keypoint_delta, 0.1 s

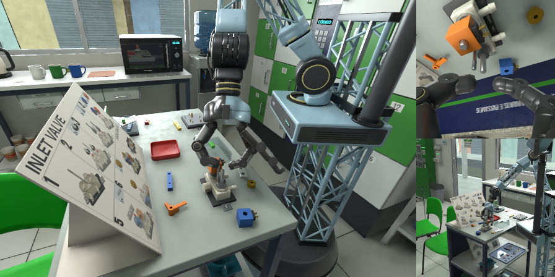R 48 320 407, -2 91 -41, 99 -4 -13, 22, tips 0 -25 158, 30 124 157, 0 20 160, -30 125 157. Camera 427, 1 50 86, 100 -2 0

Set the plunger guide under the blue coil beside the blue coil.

R499500501505500500496500501t500501499i500499501m500498499r500498502
